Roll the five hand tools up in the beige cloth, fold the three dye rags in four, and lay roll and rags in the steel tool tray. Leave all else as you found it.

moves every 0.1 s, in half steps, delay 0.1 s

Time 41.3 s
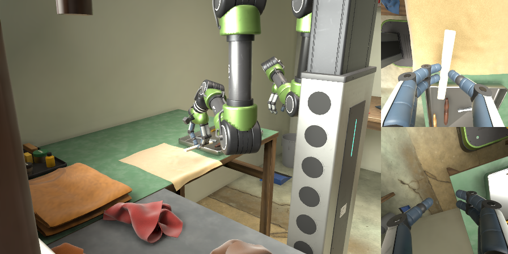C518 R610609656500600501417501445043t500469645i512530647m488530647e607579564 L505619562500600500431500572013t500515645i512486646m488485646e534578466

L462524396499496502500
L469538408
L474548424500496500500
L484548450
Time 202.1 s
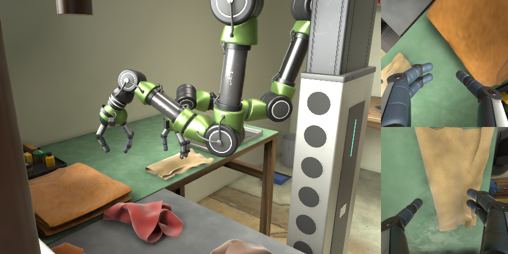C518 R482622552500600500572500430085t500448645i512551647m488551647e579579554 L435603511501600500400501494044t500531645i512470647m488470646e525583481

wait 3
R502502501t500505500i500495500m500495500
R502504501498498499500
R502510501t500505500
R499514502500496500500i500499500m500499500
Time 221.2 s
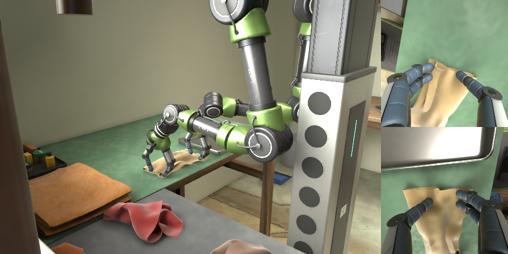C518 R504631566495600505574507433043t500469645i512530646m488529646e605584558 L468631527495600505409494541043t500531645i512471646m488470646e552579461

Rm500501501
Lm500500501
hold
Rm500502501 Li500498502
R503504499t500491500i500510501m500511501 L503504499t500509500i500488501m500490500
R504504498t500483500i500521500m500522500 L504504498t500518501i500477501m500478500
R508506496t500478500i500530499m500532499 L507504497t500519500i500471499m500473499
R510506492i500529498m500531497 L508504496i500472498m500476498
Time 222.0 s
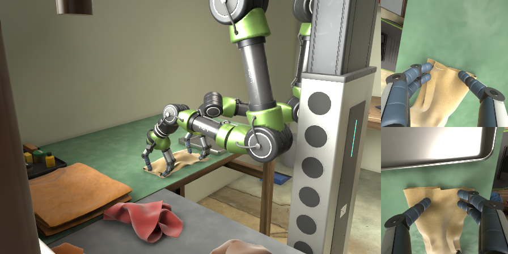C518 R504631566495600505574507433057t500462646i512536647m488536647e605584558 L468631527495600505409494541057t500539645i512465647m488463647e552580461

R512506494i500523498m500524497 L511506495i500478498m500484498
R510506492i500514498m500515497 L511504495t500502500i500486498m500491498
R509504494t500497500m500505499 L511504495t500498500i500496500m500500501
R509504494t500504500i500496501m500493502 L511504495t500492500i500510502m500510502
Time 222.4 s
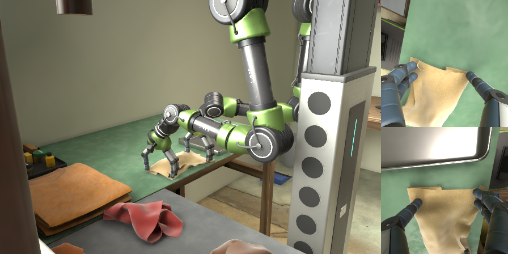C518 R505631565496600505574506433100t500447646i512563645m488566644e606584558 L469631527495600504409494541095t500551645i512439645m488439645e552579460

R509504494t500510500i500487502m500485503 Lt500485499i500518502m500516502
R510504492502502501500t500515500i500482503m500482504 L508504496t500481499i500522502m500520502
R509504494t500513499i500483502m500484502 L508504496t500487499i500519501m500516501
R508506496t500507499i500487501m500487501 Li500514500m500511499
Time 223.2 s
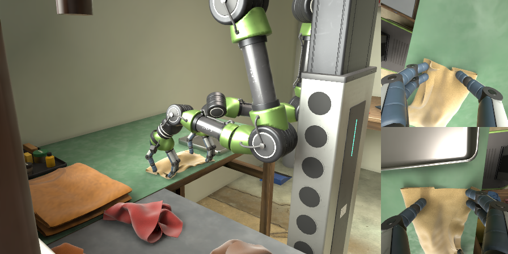C518 R507631563496600504574506433080t500452646i512548647m488550647e608584558 L472631525496600504409494541050t500529644i512462646m488463646e554578458

Ri500506500m500504500 L507504497502500501500t500500501
R507504497t500498500i500506500m500504500 L504502498
Ri500506500m500504500 Lm500501501
Li500501501
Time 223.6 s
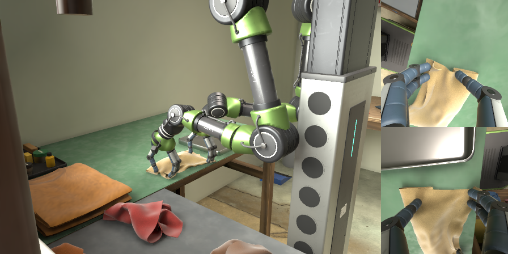C518 R508630562496600505574506433089t500446645i512553647m488552647e608584559 L473631525496600505409494541047t500529645i512466646m488464646e555578457

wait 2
Ri500501500 L501502498
L504502498t500503500i500499500m500499500
Lt500507500i500496500m500497500
Rm500500499 L504502498t500510500i500494500m500496500
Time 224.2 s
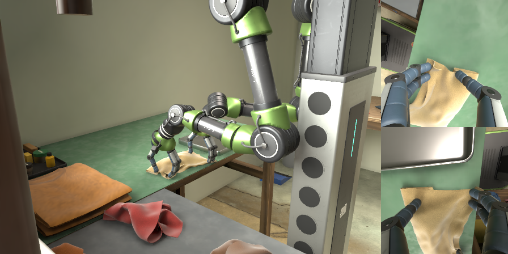C518 R508630562496600505574506433092t500445646i512555647m488554647e609584559 L473631525495600505409494541047t500530645i512467646m488465647e555578457

Ri500500499 L505502496t500508500m500496500
L507502497t500505500i500494501m500496500
R503504499i500499500m500499501 Li500495501m500496500
Rm500499501 Li500495501
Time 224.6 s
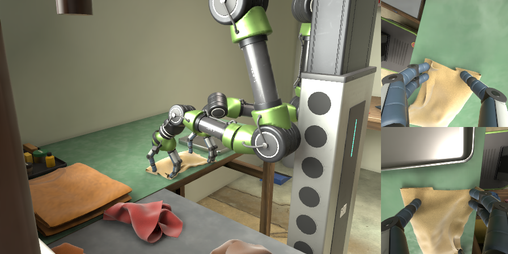C518 R508631562496600505574506433092t500445646i512555646m488554646e609584559 L474631525495600505409494541060t500539645i512463646m488462646e556578456

R503504499501500503500 L503502499502500501500i500495501
Ri500499501 Li500495501m500501500
Ri500499501m500499501 Lm500501500
Ri500498501
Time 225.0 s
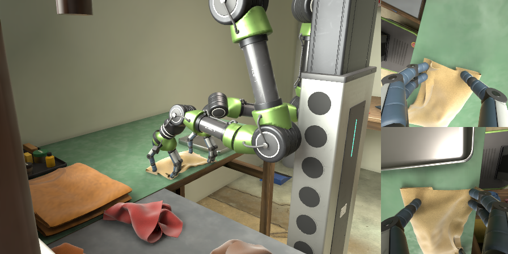C518 R508631562495600504574507433091t500445646i512554646m488553646e609584559 L474631525495600505409493541062t500540645i512461646m488460646e556577456

hold
L504504498t500509500i500486500m500492500
L505504496t500513500i500479499m500487500
L508504496i500478499
Rm500499500 L508504496i500482499
L508504496i500488499m500498500
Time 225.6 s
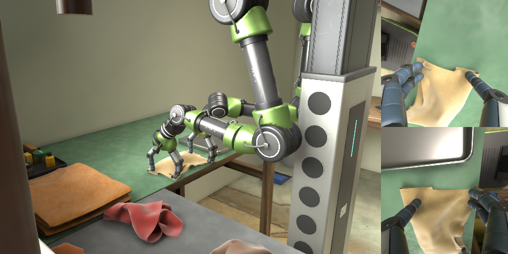C518 R508630562495600504574506433091t500445646i512554647m488553647e609584559 L474631524495600505409493541084t500551645i512448646m488450647e556577456

Ri500498500 L508502496t500501500i500493499
L509502497i500497500
L509502497i500505501
Ri500498501 L509502497499500502500t500496500i500504501m500502500
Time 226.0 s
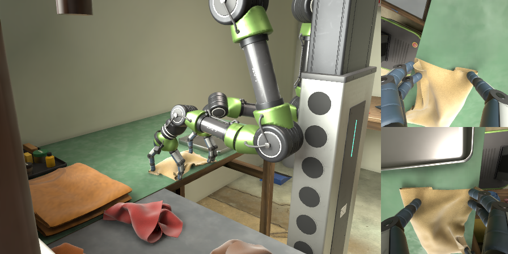C518 R508631562495600504574506433090t500445646i512553646m488553647e609584559 L475631524495600505409494541092t500553645i512437645m488449646e557577455

L508502496t500493500i500507501m500505500
Ri500497501 L508502496t500490500i500508501m500507500
Lt500493500
Li500505500
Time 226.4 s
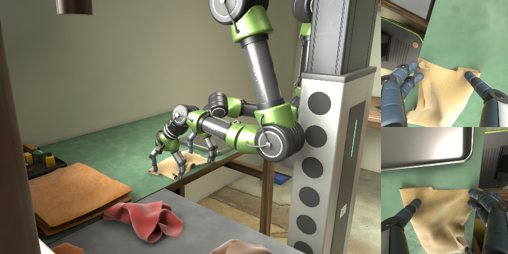C518 R508630562495600504574506433090t500445646i512554647m488553647e609584559 L477631523495600505409494541081t500546645i512444647m488453646e557576453

L500502500t500497500i500504500m500504500
Lt500498500
Lt500499500
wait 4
R501500503t500505500i500494500m500495500 L499498502t500501500
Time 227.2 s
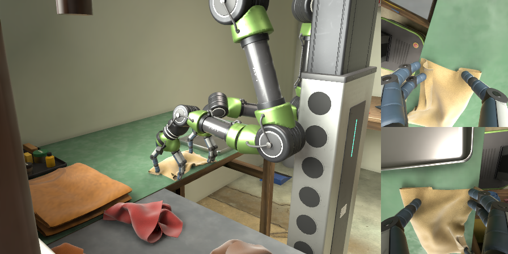C518 R508630562495600504574506433090t500445646i512553647m488553647e609584559 L477631523495600505409494541072t500542645i512447647m488457646e558576453

R501496503i500495500 L497492501t500502500i500505500m500500501
R498486503t500505500i500495500m500495500 L496482502t500504500i500507500m500498501
R497476505t500505500i500495500m500495500 L493472503t500504500i500508500
R492472509i500497500m500497500 L491472506m500498500
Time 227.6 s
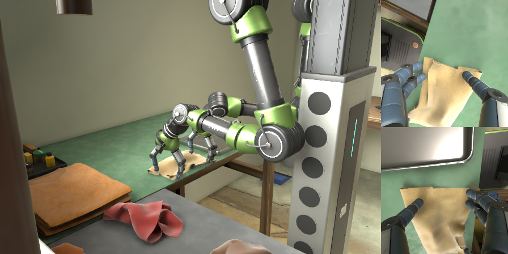C518 R508629562495600505574507433081t500450645i512548646m488548647e609584559 L477629523495600505409493541073t500544645i512452647m488457647e557576453

R488474514500498500500t500509500i500493500m500493500 L484474509498502499500
R482482519499496497500t500501500i500499500m500499500 L478482514497504498500
R476490525498494496500 L470490518497506498500
R474496528496494495500 L468494519496508495500
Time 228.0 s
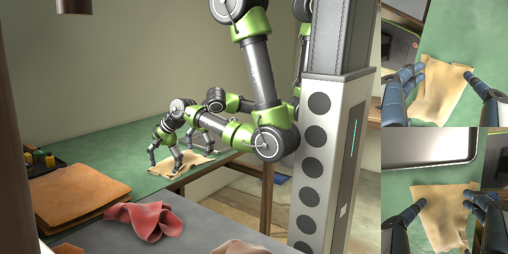C518 R506626565495600505575507434070t500456646i512544646m488544647e607584558 L474626525496600504410494542074t500546645i512454647m488455647e555578456

R472496530496494495500 L466496521496508495500
R474496528496494495500 L466494521496508495500
R475496526497494498500 L470496518495508497500
R481498521497496498500 L475496515
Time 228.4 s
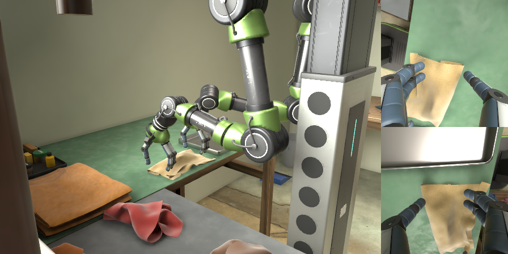C518 R501625569498600502577503436074t500454646i512545646m488545646e602584558 L468625528499600502411498546074t500546645i512454647m488455647e550580462

R488500514498496499500 L483498510498504499500
R494498508
hold
hold
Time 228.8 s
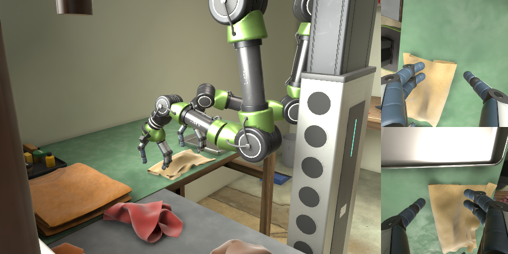C518 R499625572499600501578501438074t500454646i512545646m488545646e598583559 L465625530499600501413499549074t500546645i512454647m488455647e546582466

hold
R501502498 L502500501
R500504500 L502504501
R500510500 L502508501
R501512503498500499500 L503514502
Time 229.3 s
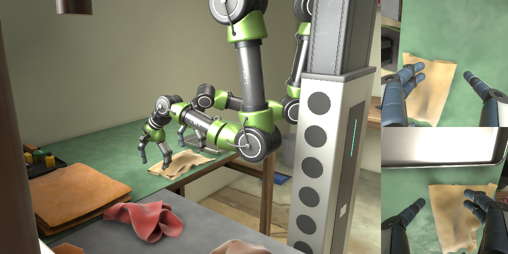C518 R499625572499600501578501438074t500454646i512545646m488545646e598583559 L465625530499600501413499549074t500546645i512454647m488455647e546582466

R501516503 L503518502498500499500
R501518503 L505520503
R501520503 L505518503
R502518504 L505518503
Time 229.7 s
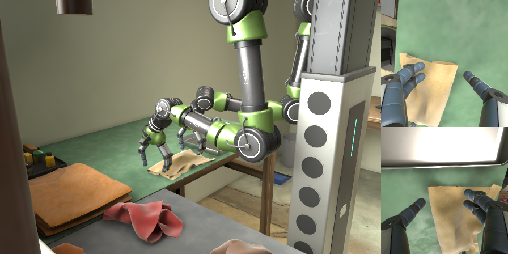C518 R498628572500600500578500438074t500454646i512545646m488545646e598583559 L465628531500600500413500549074t500546645i512454647m488455647e546582466

R502514504 L503514502
R502508501500500500500 L502510501
hold
R500502500 L503502499
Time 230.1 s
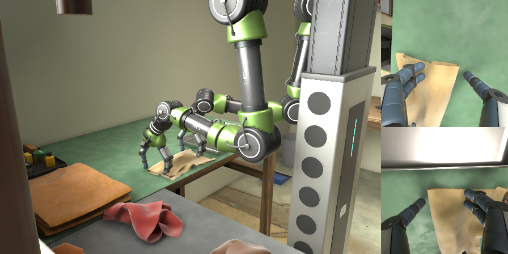C518 R498631573500600500578500438074t500454646i512545646m488545646e598583559 L466631531500600500413500549074t500546645i512454647m488455647e546582466

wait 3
R503498499
hold
R503500499
R503502499 L501500498
R503504499 L501502498
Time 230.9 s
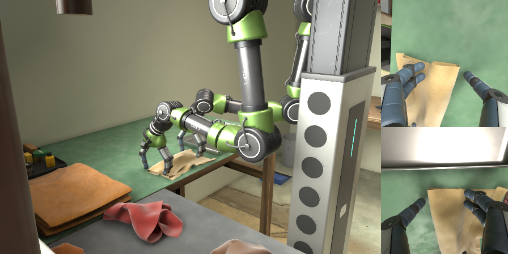C518 R498631573500600500578500438074t500454646i512545646m488545646e598583559 L466631531500600500413500549074t500546645i512454647m488455647e546582466

hold
R501502498 L502504501
R501504498
L502502501
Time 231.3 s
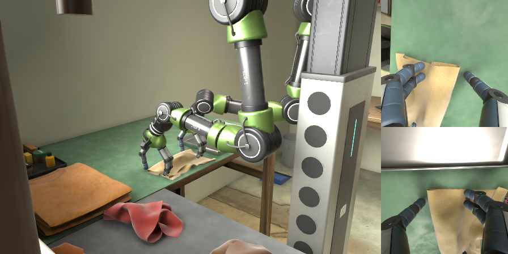C518 R498631573500600500578500438074t500454646i512545646m488545646e598583559 L466631531500600500413500549074t500546645i512454647m488455647e546582466

Li500501500
R503502499500500500500
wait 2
Li500501500
Rt500505500i500495500m500495500 Lt500495500i500505500m500505500
hold
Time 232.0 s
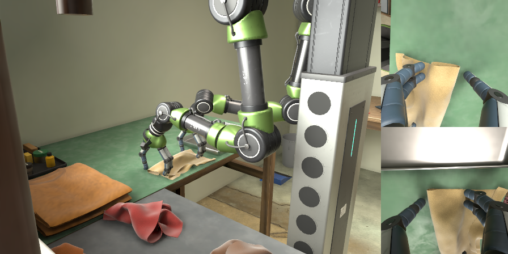C518 R498632573501600500578499438073t500454646i512545646m488545646e598583559 L466632531500600500413500549074t500546645i512455646m488455647e546582466

Rt500505500i500495500m500495500 Lt500495500i500505500m500505500
Rt500505500i500495500m500495500 Lt500495500i500505500m500505500
Rt500505500i500495500m500495500 Lt500495500i500505500m500505500
Rt500505500i500495500m500495500 Lt500495500i500505500m500505500
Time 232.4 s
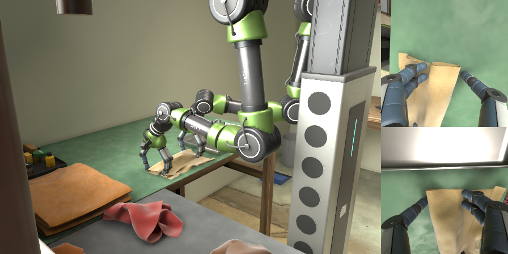C518 R499631573500600500578500438063t500460645i512540646m488540646e598583559 L466632531500600500413500549062t500539645i512460646m488460646e546582466

Rt500505500i500495500m500495500 Lt500495500i500505500m500505500
Rt500505500i500495500m500495500 Lt500495500i500505500m500505500
Rt500505500i500495500m500495500 Lt500495500i500505500m500505500
Rt500505500i500495500m500495500 Lt500495500i500505500m500505500
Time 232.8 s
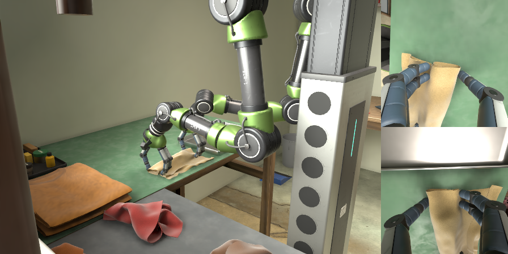C518 R498631573500600500578500438053t500464646i512535646m488535646e598583559 L466631531500600500413500549052t500534645i512464646m488465646e546582466

Rt500505500i500496500m500495500 Lt500495500i500505500m500505500
Rt500505500i500496501 Lt500495500i500505500m500505500
Rt500505500i500496501m500496501 L501502498t500495500i500504500m500505500
Rt500505500i500496500m500496500 Lt500495500i500504500m500505500
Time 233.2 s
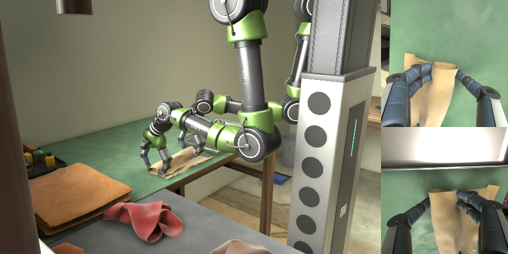C518 R498631573500600500578500438044t500469646i512531646m488530646e598583559 L466631531500600500413500549041t500528646i512470646m488470646e546582466

R500502500t500505500i500495500m500495500 Lt500495500i500504500m500505500
Rt500505500i500495500m500495500 Lt500495500i500504500m500505500
Rt500505500i500495500m500495500 Lt500495500i500504500m500505500
R503500499t500505500i500495500m500495500 L503500499t500495500i500504500m500505500
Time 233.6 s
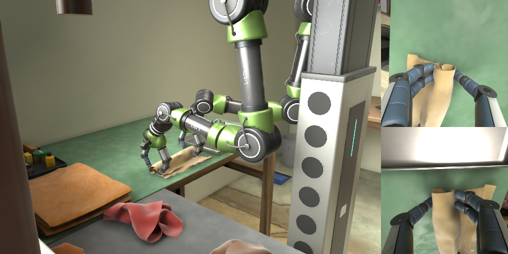C518 R498631573500600500578500438034t500474646i512526646m488525647e598583559 L466631531500600500413500549031t500523646i512474646m488475646e546582466

Rt500505500i500495500m500495500 Lt500495500i500504500m500504500
R503502499t500505500i500495500m500495500 L503502499t500495500i500504500m500504500
Rt500505500i500495500m500495500 Lt500495500i500504500m500505500
Rt500505500i500495500m500495500 Lt500495500i500504500
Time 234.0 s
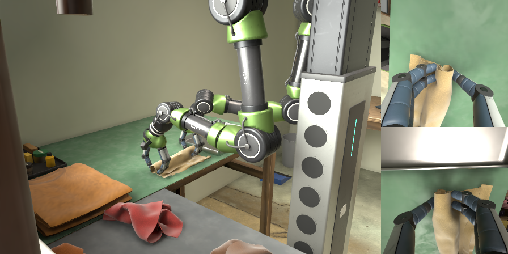C518 R498631573500600500578500438023t500480646i512520646m488520647e598583559 L466631531500600500413500549021t500517646i512478646m488479646e546582466

Rt500506500i500495500m500495500 Lt500495500i500504500m500505500
Rt500506500i500495500m500495500 Lt500495500i500504500m500505500
Rt500506500i500495500m500495500 Lt500495500i500504501m500505500
Rt500506500i500495500m500495500 Lt500495500i500504501m500505500
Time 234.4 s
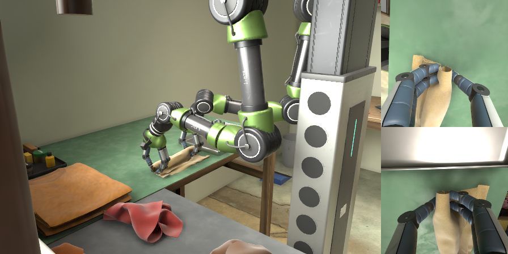C518 R498631573500600500578500438012t500485646i512515646m488514647e598583559 L466631531500600500413500549012t500512646i512483646m488484647e546582466

Rt500506500i500495500m500495500 Lt500494500i500504500m500505500
Rt500506500i500495500m500495500 L501500498t500494500i500505500m500505500
Rt500506500i500495500m500494500 L501502498t500494500i500505500m500506500
R503502499t500507499i500495500m500494499 Lt500494500i500505500m500506500
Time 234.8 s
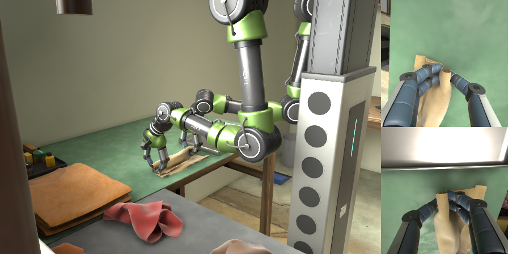C518 R498631573500600500578500438003t500490646i512510647m488511647e598583559 L466631531500600500413500549002t500507646i512487647m488488647e546582466

Rt500502499i500494500m500493499 Lt500494499i500506500m500507499
Ri500493499m500492499 Lt500497498i500507499m500502498
R503502499i500492499m500497499 L502502497i500508499m500502498
Rt500508497i500495498m500495498 Li500508498
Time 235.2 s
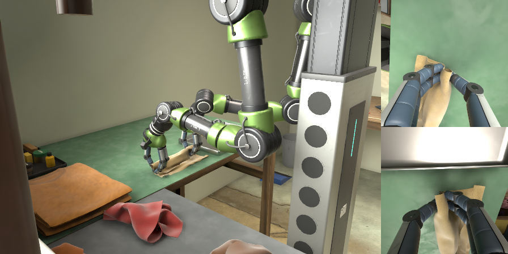C518 R498631573500600500578500438001t500489647i512507648m488508648e598583559 L466631531500600500413500549001t500507647i512490648m488488648e546582466

Rt500513495i500493496m500492496 Lt500495498i500504499m500504499
Rt500517493i500491495m500489495 Lt500490496i500506497m500507498
Rt500516493 Lt500486494i500509496m500510496
Lt500485493i500510495m500511496
R503502499
hold
L503502499
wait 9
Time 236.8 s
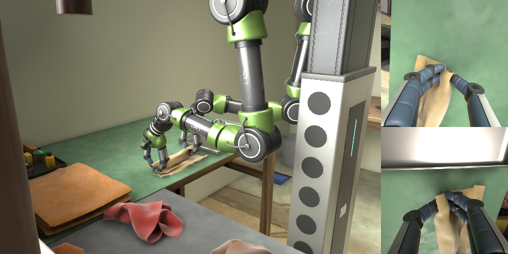C518 R498631573500600500578500438000t500491647i512507647m488508648e598583559 L466631531500600500413500549000t500507646i512491647m488488647e546582466

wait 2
L501498498
R503498499 L501496498
R503492499 L501490498
R504486501 L500484500
R504480501 L500478500500502500500
R503478502 L500476500
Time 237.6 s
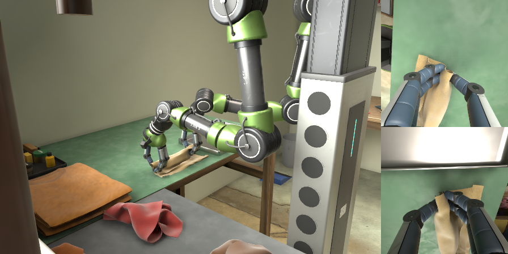C518 R499630573500600500578500438000t500491647i512507647m488508648e598583559 L466630531500600500413500549000t500507646i512491647m488489647e546582466

R503478502 L500476500
R502478504 L499478502
R504478505 L499478504
R504476505 L498476506
